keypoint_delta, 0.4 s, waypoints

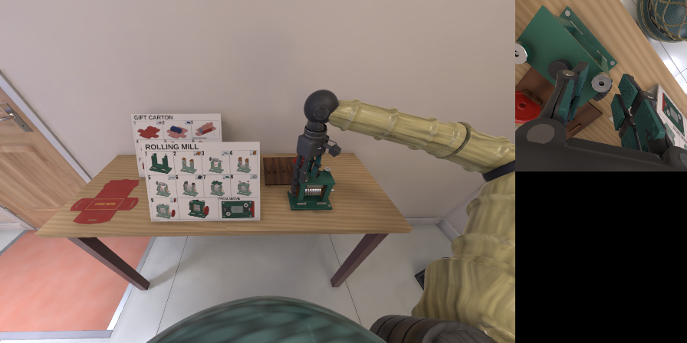R 170 397 460, 1 100 0, -86 1 -52, 42. Camera 1360, 0 65 76, 100 0 0

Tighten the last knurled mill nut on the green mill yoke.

R500523500493501509505500492
